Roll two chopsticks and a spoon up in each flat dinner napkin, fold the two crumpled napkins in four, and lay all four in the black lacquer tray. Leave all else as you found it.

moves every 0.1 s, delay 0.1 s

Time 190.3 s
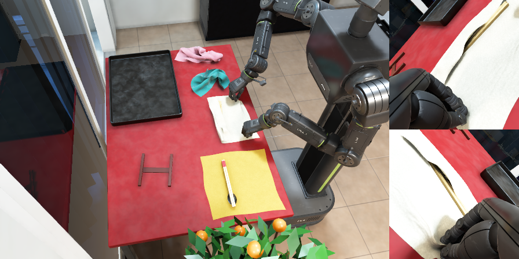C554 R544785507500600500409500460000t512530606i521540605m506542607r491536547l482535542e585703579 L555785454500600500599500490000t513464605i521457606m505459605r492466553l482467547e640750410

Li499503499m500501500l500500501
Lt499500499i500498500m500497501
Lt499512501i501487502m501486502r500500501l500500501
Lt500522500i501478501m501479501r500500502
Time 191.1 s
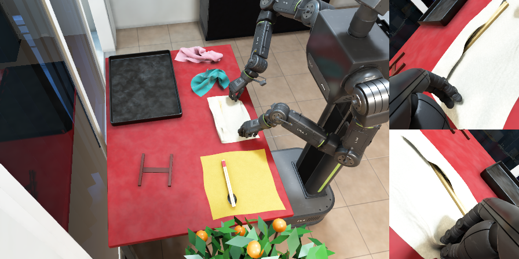C554 R544785507500600500409500460000t512530606i521540605m506542607r491536547l482535542e585703579 L555785454500600500599500490043t512489605i520433606m505433605r492466555l482467550e641750410

Lm500499500
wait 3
L502499503
L504500507
L505501509
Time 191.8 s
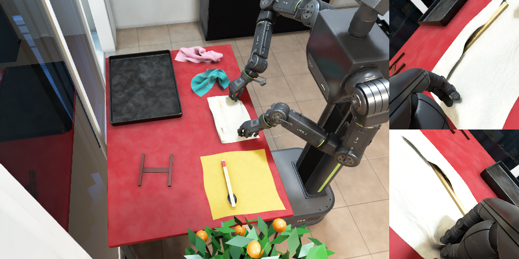C554 R544785507500600500409500460000t512530606i521540605m506542607r491536547l482535542e585703579 L555784455500600500599500489045t512490605i520432605m505432605r492466555l482467550e641750410

L504503507
L503504504
L501505502
hold
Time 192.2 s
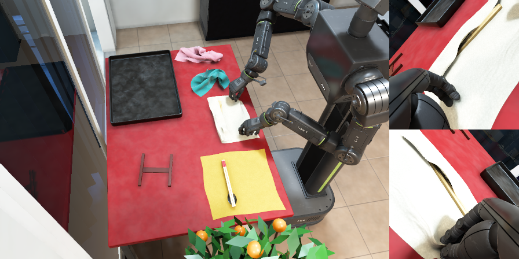C554 R544785507500600500409500460000t512530606i521540605m506542607r491536547l482535542e585703579 L556786457500600500599500490045t512490605i520432605m505432605r492466555l482467550e641750412

hold
L501502499t501499500
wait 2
Lt501495500i500505500m500505500
hold
Li500505500m500505500
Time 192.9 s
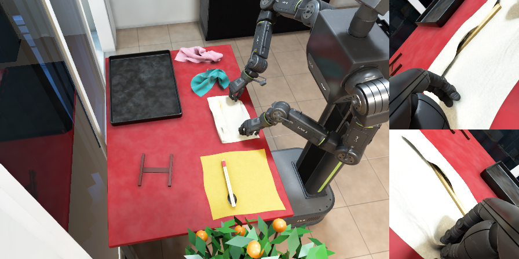C554 R545785507500600500409500460000t512530606i521540605m506542607r491536547l482535542e585703579 L556786457500600500599500490041t512489604i520435605m505435605r492466555l482467550e641750412

Lt501495500i500505500m500505500
Li500505500m500505500
Lt501495500i500505500m500505500
Lt500495500i500505500m500505500
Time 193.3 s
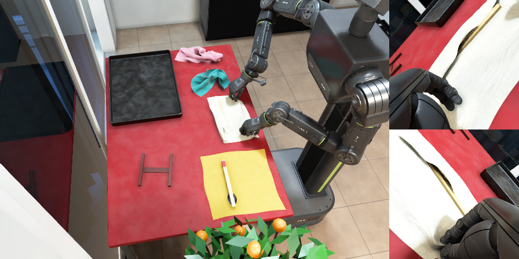C554 R545785507500600500409500459000t512530606i521540605m506542607r491536547l482535542e585703579 L556786457500600500599500490033t512486605i520441605m505441605r492466555l482467550e641750412

Lt500495500i500505500m500505500
Lt500495500i500505500m500505500
Lt501495500i500505500m500505500
Lt501494500i500505500m500505500
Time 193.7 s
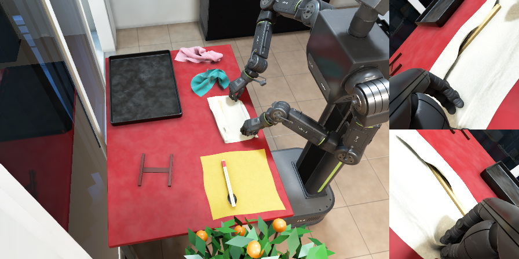C554 R545785507500600500409500460000t512530606i521540605m506542607r491536547l482535542e585703579 L556786457500600500599500490023t512483605i520447605m505446605r492466555l482467550e641750412

Lt501494500i500505500m500505500
L500502499t500494500i500505500m500505500
Lt500493500i500505500m500505500
Lt500493500i500506500m500505500
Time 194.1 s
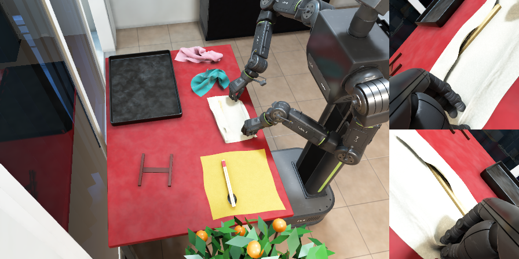C554 R545785507500600500409500459000t512530606i521540605m506542607r491536547l482535542e585703579 L556786457500600500599500490012t512478605i520453606m505452605r492466555l482467550e641750412

Lt500493500i500506500m500505500
Lt501493500i500506499m500506500
Lt501493499i499506498m500506499
Lt501493500m500506500
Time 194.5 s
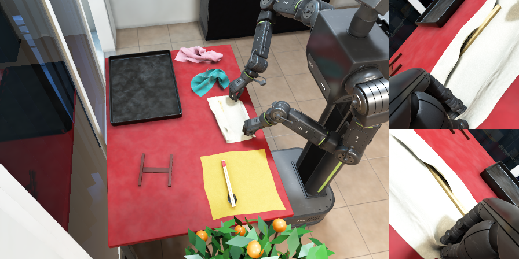C554 R545785507500600500409500460000t512530606i521540605m506542607r491536547l482535542e585703579 L556786457500600500599500490000t512472605i521459605m505459606r492466555l482467550e641750412

Lt501494499m500502499
Lt501489497i498505498m499504498r500500498l500500499
Lt501484495i497507497m499506496l501500498
Lr500500497
Ll501499498
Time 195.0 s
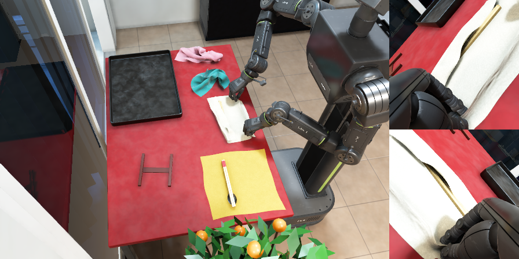C554 R545785507500600500409500459000t512530606i521540605m506542607r491536547l482535542e585703579 L556786457500600500599500490000t512471605i520460605m505459606r492466553l483467548e641750412

Lr500500498l501500498
Lr500500498l500500498
Lr500500498l500500498
Lr500500498l500500498
Lr500500498
Lr500500498l500499498
hold
Lr500499498
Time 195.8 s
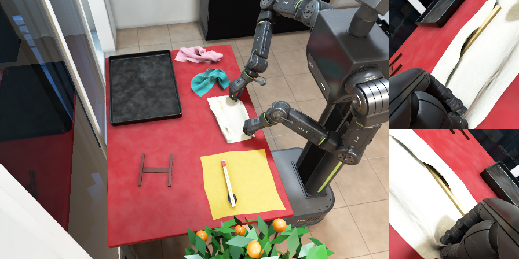C554 R545785507500600500409500460000t512530606i521540605m506542607r491536547l482535542e585703579 L556786457500600500599500490000t512471605i520459605m505459606r492466548l482466543e641750412

R500499499 L499500499l500499499
R499495499 L498495498499501500500
R497489499 L495488498500502500500r499499499
R494483498 L493481498500503500500
R492480497 L490478497500503500500
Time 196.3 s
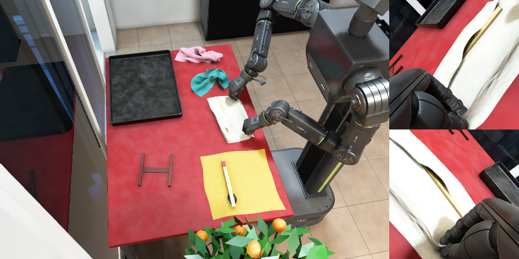C554 R544782507500600500409500460000t512531606i521540605m506542607r491536547l482535542e585702580 L555783457500600500599500488000t512471605i520460605m505459606r491465547l482465543e640750412

R489480497 L488478497500503500500r500499500
R487482497 L485479497500503501500
R485483497 L484481496
R484485497 L482483496500502500500
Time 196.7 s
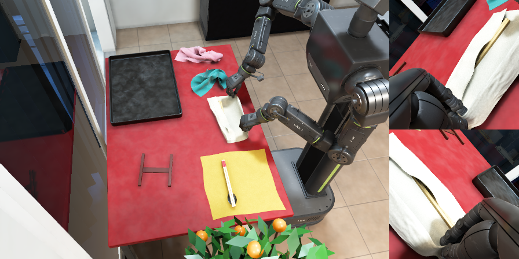C554 R539776507500600500409500460000t512531606i521540605m506542607r491536547l482535542e583699580 L550775456500600500599500484000t512471605i520460605m505459606r491464547l482465543e634751412

R483486496 L481484496500502500500
R481488496 L480486496500503500500
R480490496 L479488495
R480492496 L478490495
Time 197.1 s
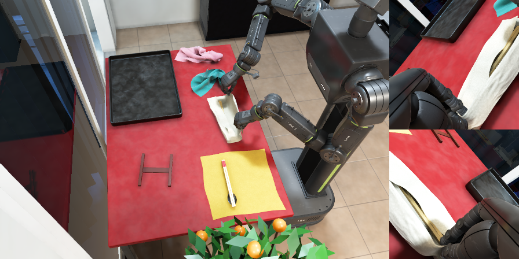C554 R532772506500600500409500460000t512531606i521540605m506542607r491536547l482535542e581699580 L543770455500600500598500482000t512471605i520460605m505459606r492464547l482465543e626751413

R480495496 L477492496
R479498496 L477495495
R478500495501500499500e486504491 L476498495
R478501495e484503490 L476501495e477497496
